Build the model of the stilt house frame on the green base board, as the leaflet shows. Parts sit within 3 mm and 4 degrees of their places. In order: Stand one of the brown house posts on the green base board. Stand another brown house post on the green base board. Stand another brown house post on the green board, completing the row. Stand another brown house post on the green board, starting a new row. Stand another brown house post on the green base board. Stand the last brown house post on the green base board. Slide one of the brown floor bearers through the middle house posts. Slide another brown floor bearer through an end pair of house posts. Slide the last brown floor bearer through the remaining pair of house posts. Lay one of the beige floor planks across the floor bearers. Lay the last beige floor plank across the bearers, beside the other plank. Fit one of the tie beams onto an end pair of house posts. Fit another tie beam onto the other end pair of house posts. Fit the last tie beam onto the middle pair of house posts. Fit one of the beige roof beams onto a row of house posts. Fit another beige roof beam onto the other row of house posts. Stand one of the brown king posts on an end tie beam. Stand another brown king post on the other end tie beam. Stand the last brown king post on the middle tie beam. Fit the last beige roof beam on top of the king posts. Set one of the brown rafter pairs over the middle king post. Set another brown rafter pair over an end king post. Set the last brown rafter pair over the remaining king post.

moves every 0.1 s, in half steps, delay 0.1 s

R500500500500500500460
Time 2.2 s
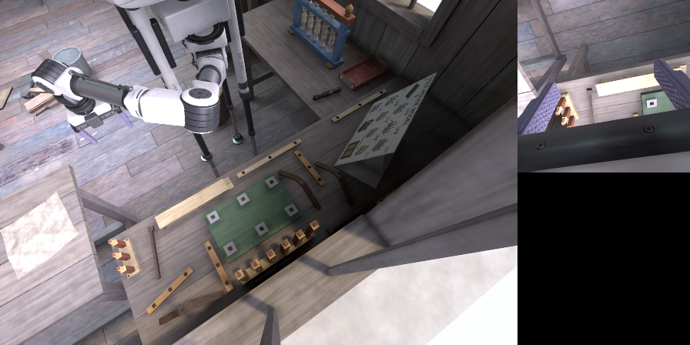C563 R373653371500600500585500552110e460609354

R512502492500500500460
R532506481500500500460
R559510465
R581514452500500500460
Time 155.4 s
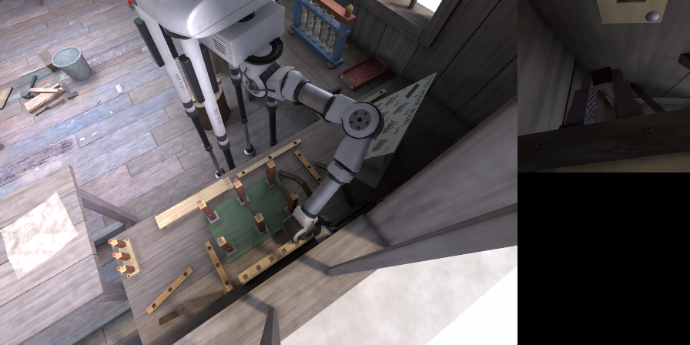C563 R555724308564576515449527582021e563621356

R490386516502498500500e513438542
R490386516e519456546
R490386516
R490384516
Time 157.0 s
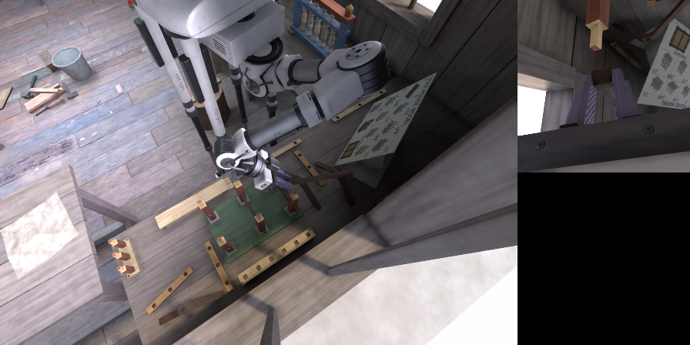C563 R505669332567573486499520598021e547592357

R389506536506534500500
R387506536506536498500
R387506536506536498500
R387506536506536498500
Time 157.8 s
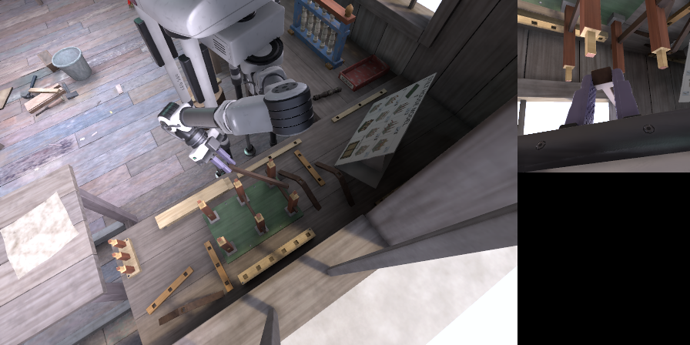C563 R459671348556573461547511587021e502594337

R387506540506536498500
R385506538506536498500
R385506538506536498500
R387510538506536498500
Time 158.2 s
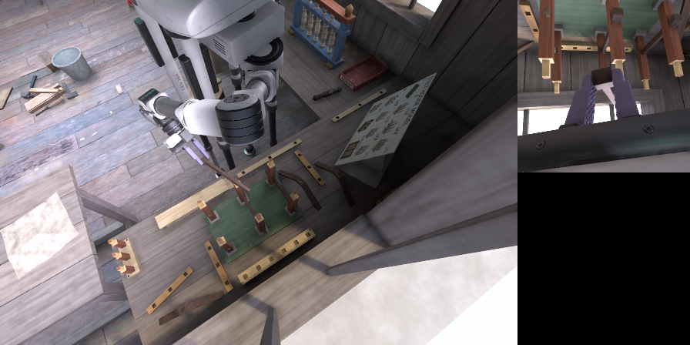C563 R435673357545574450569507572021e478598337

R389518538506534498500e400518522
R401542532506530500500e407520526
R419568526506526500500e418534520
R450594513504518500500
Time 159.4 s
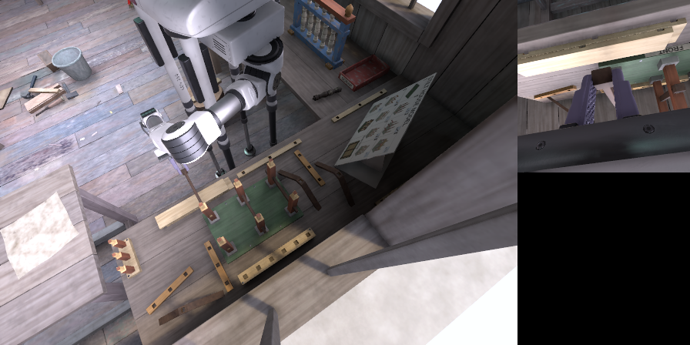C563 R412712364533576444585502553021e448622340

hold
R500500500
R496500508e490492510
R494500516e484488514
R498502518504500500500e488486512
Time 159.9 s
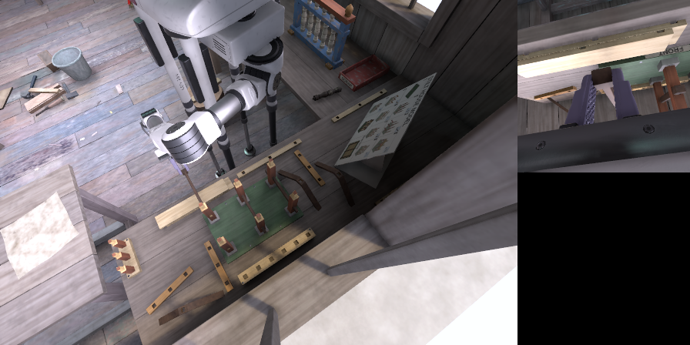C563 R411712366533576444585502552021e446621342

R506506514510500498500e498486506
R506506508
hold
hold
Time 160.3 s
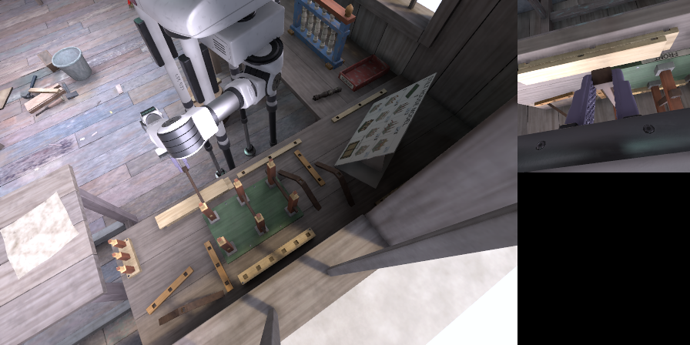C563 R412713368533578448585499552021e446619342

hold
R504496496502500502500
R506490492506500502500
R508486492508500502500
R506488492506500502500
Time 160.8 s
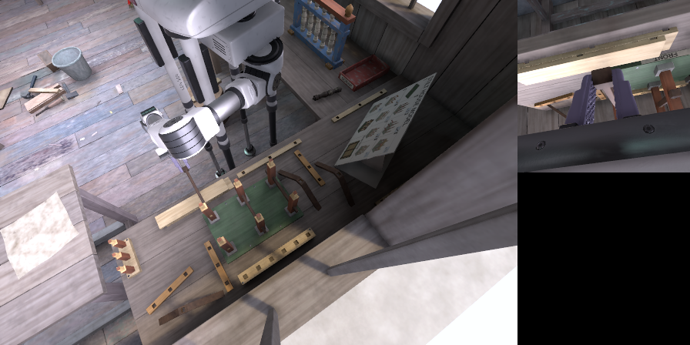C563 R413712367532580450585499552021e449618340

R504492494
hold
hold
hold
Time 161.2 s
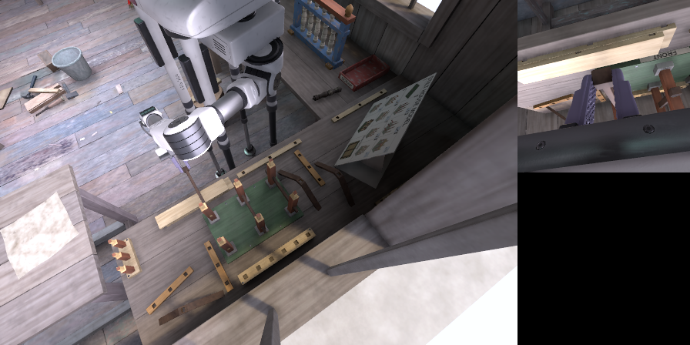C563 R414710366531581451585499552021e451617340

R500500498
R500500494
R502502490502498500500
R506502490
R506502490500500500500
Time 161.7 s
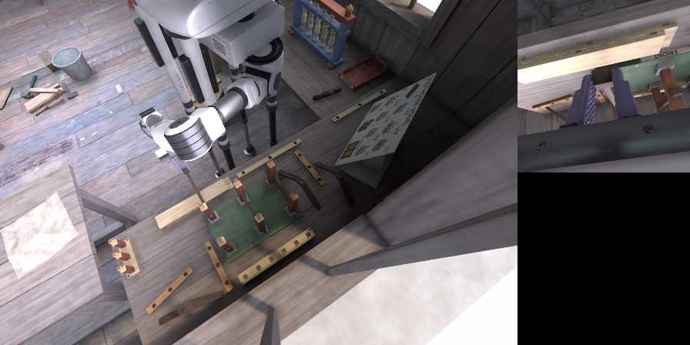C563 R414710364532582452585498553021e452617339

R506500492
R506500492
R506500492
R506502490
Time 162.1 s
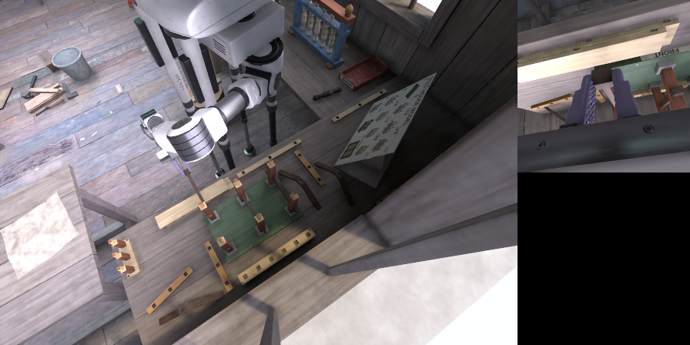C563 R415711363531582452585499552021e454616338

R506500490
R506500490
R506500490
R506502490
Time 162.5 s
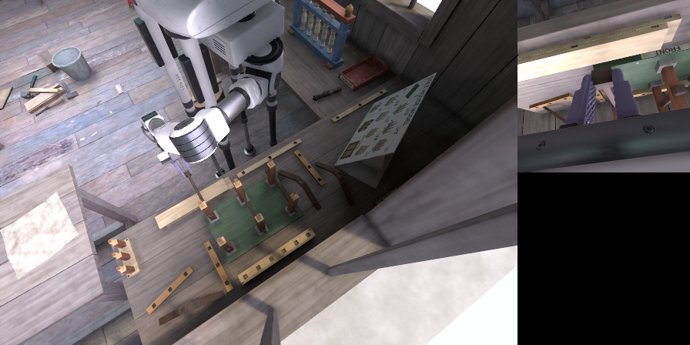C563 R417711361531582452585499552021e456616337

R506502490
R506500490
R506500492
R506500492
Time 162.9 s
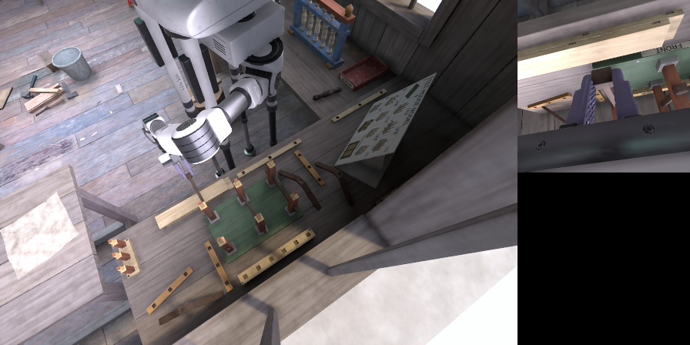C563 R418711359531582451585499552021e458616336

R506502490
R504502492
R502500496
hold
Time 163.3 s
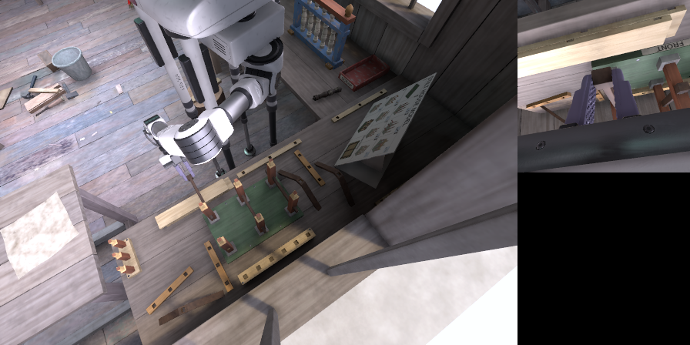C563 R419711357531582451585499552021e459615336

hold
hold
R500502500
R500506500498500498500
R500508502496500498500
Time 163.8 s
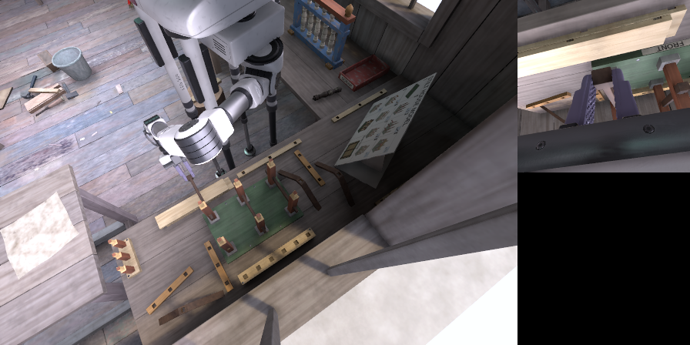C563 R419712357532581450585498552021e458616336

R498508502496500498500
R498508502496500500500
R500508500494500500500
R500506502
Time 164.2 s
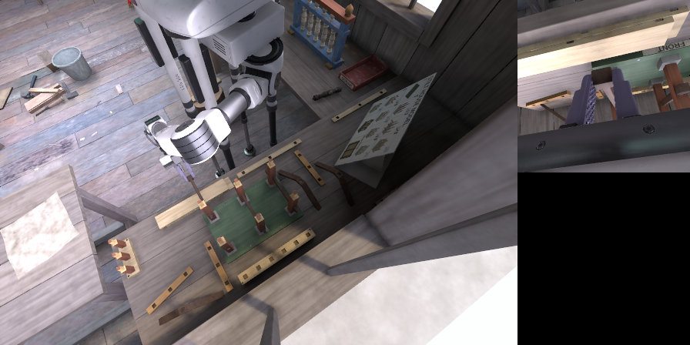C563 R418713358532579448585500552021e455617337

R500504502
hold
hold
hold
R508498488502500500509
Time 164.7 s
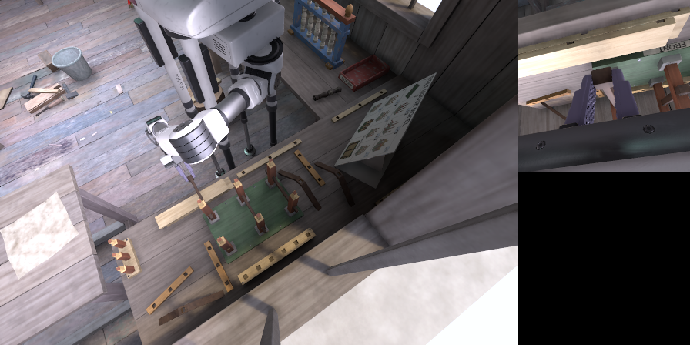C563 R418714358533578447585500552021e455617337

R516498474
R525498462
R529500455
R533500447
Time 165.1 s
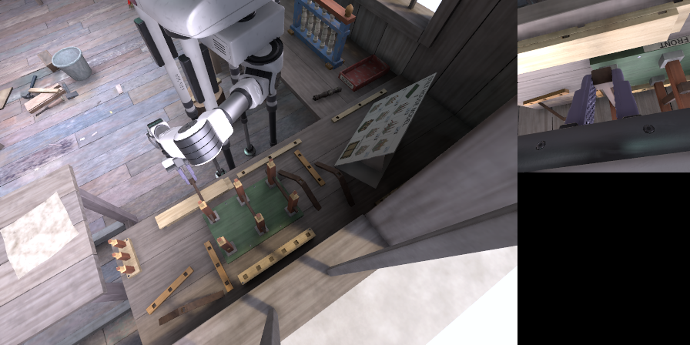C563 R422713352532579448585500552022e461615335

R537500441498498498509e554498479
R533500447498500500500e556514477
R527500456e550512481
R516500474
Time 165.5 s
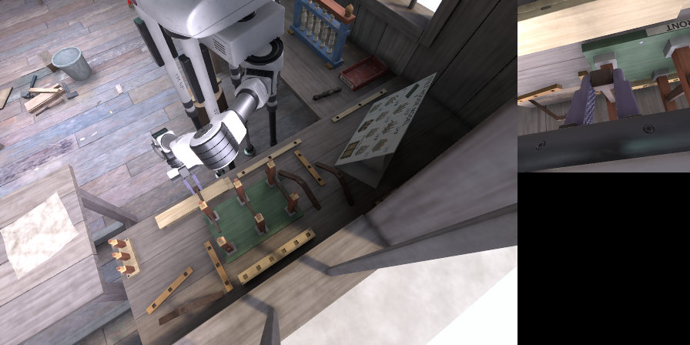C563 R429713340532578447585500552022e473616330

R506500490500500500510
R500500500500500500506
hold
hold
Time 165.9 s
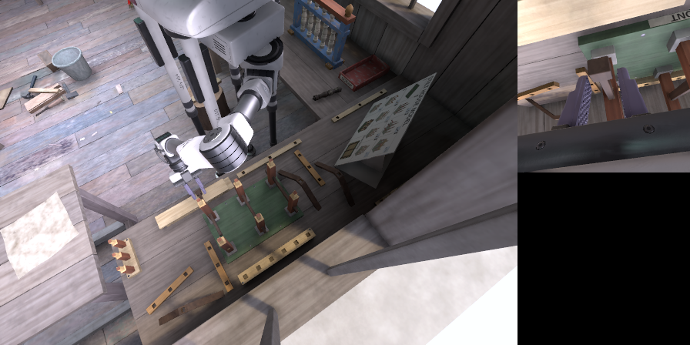C563 R430713339532579447585501552032e474616330

hold
hold
hold
R496500506498500498500
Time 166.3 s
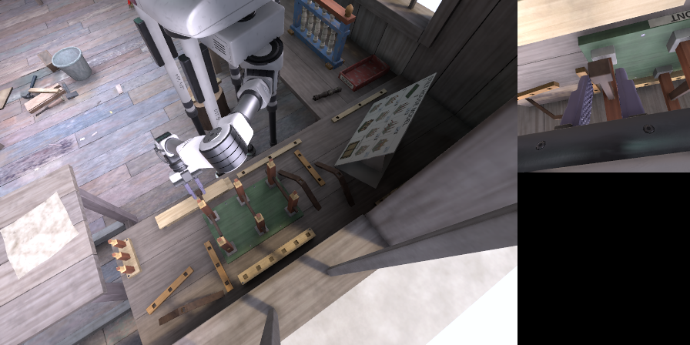C563 R430713339532579447585501552028e474616330

R492502510
R490502514496500498500
R492502512
hold
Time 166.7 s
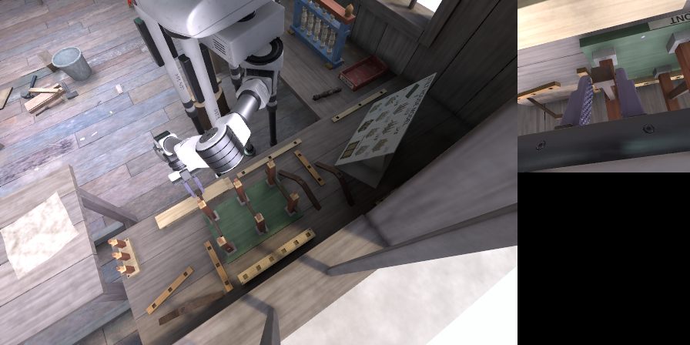C563 R428714341533577445585501552028e470617331

hold
hold
R500500500500500500472
hold
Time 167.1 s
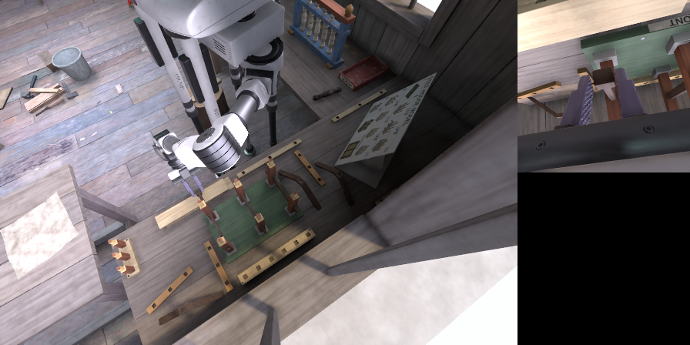C563 R428714341533577445585501552028e470617331

hold
hold
hold
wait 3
R506496490500500500509
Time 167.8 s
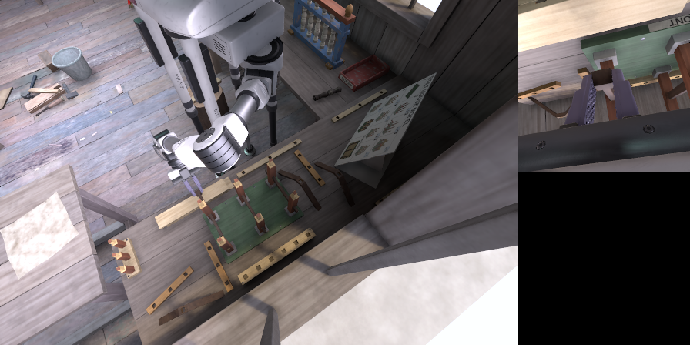C563 R428714341533577445585501552021e470617331

R512494482
R510496484
R504498492500500500510
R500500496500500500506
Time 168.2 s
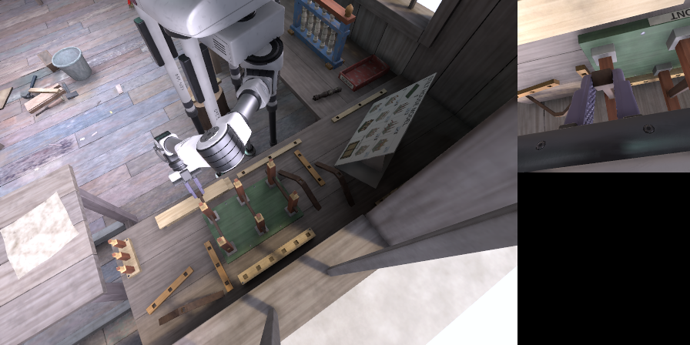C563 R430713339533577445585501552032e473616330

hold
hold
hold
hold
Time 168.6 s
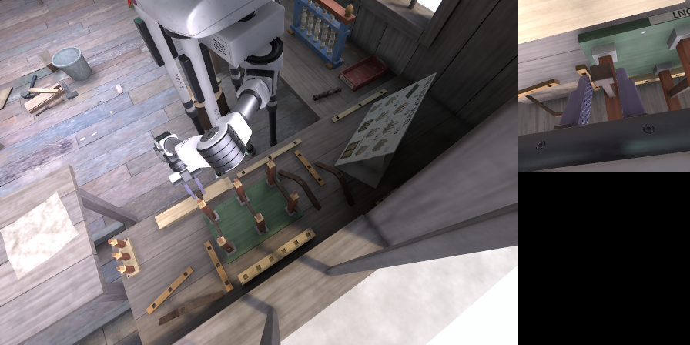C563 R429713339533577445585501552028e473616330

hold
hold
hold
hold
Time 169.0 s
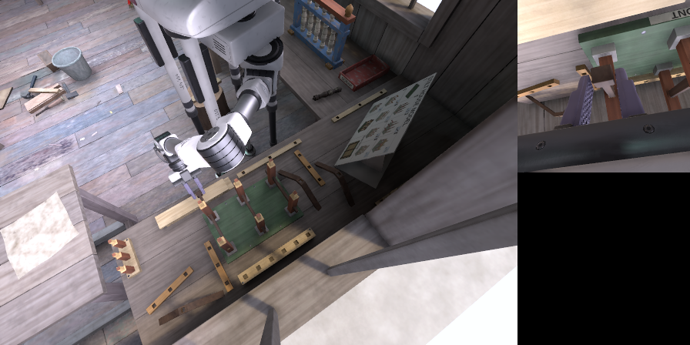C563 R429713339533577445585501552028e473616330

hold
hold
hold
R498500504502500502500
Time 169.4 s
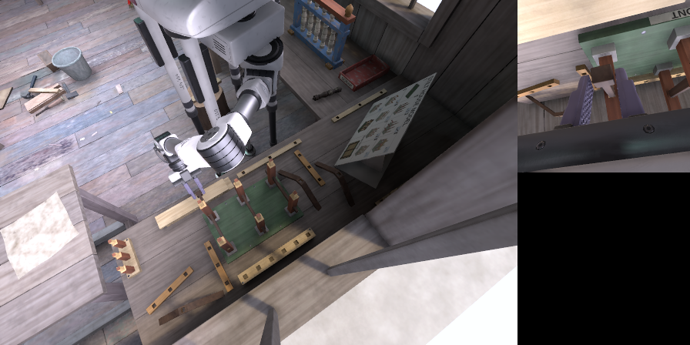C563 R429713339533577445585501552028e473616330

R496500508506498502500
hold
hold
hold
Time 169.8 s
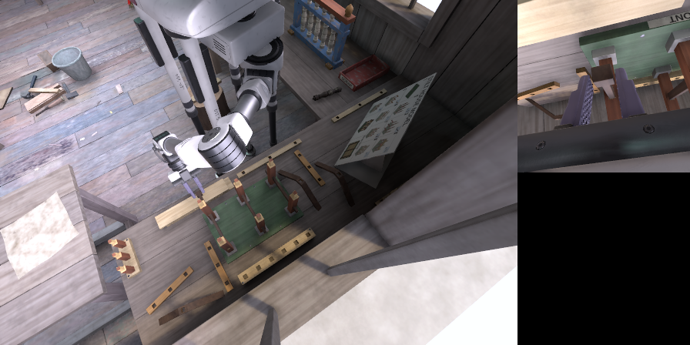C563 R429713340532579448585500553028e473616330

R500502500500500500472
hold
R500500500
hold
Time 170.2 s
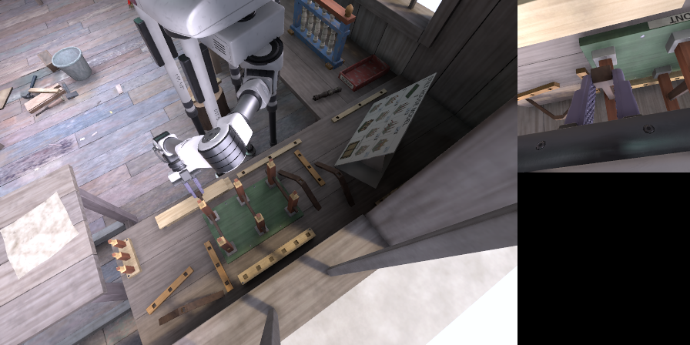C563 R429713340532579448585500553021e473616330

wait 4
R500500498
R504500496500502500500
R506500492
R508500490500502500500
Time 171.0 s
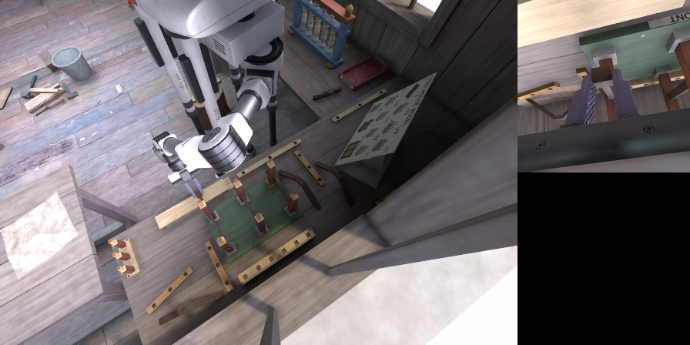C563 R429713339532579447585500552021e474616330

R506500490
R506500490
R506500492
R506500490
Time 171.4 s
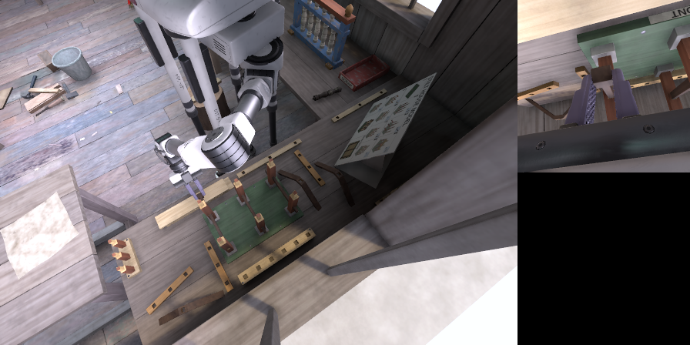C563 R431713337532579447586500552021e476615330

R504500490
R504500490
R506500492
R506500492
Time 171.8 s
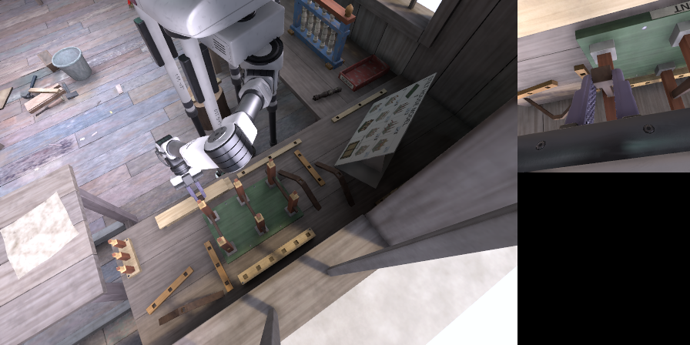C563 R432713335532579447586500551021e478615330

R506500492
R506500490
R506500490
R506500490e512508496
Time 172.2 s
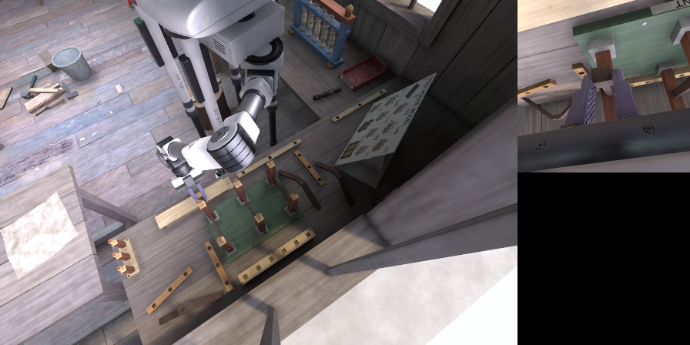C563 R433713333531579447586500551021e480614329

R504500492500500500510e514512494
R502500496500500500507e508510496
hold
hold
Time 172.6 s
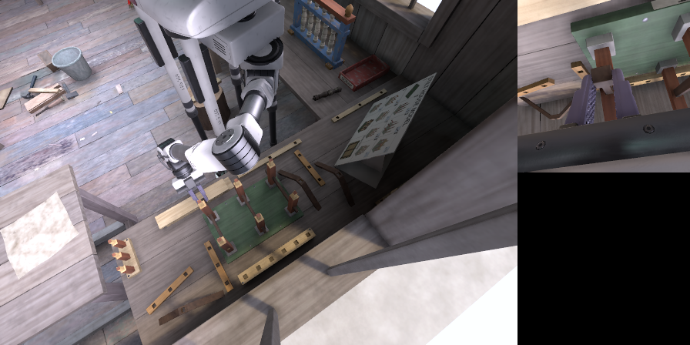C563 R434713332531579447586500551031e482616328

hold
hold
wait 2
R490504518
R483508534
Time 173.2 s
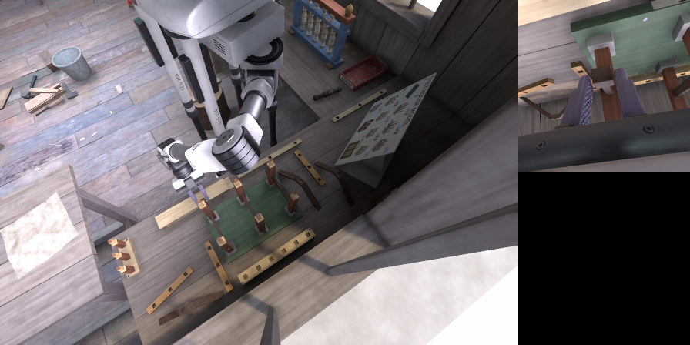C563 R433713333532579447586500552028e481616329

R493510540
R513508532
R524504512
R522502490
